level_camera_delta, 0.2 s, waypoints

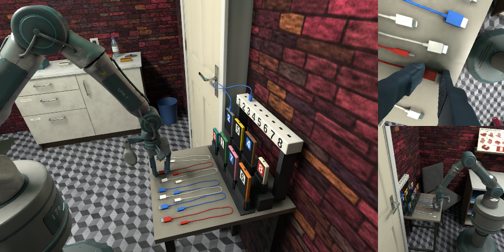R -167 608 646, -3 100 -1, -97 -3 -25, 30. Base. Camera 1360, -3 52 85, 100 6 0

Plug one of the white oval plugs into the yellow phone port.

R499502502500500500496 B500500500
